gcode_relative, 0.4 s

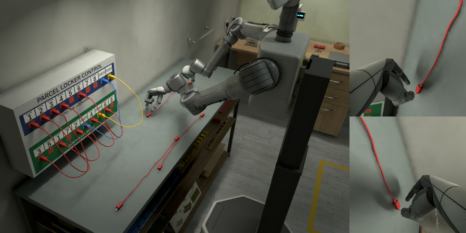R 670 -499 50, -5 -64 -77, 100 -8 0, 11, tips 15 32 134, 17 70 135, 7 47 80, -11 43 71. L 710 -21 51, 8 64 -77, -99 13 0, 10, tips 16 -32 134, 16 -70 136, 7 -47 80, -11 -43 71. Base. Camera -100 1295 1028, 37 -75 -56, -89 -46 3

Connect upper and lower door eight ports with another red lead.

T1 G91 G1 X2.3 Y-8.2 Z-26.1 A-0.5 B0.0 C-2.1 S10.7
T1 M100 (thumb) -0.1 1.0 0.7
T2 G91 G1 X2.0 Y9.4 Z-26.5 A0.3 B-0.4 C-1.0 S10.0
T2 M100 (index) -0.2 2.0 -0.1
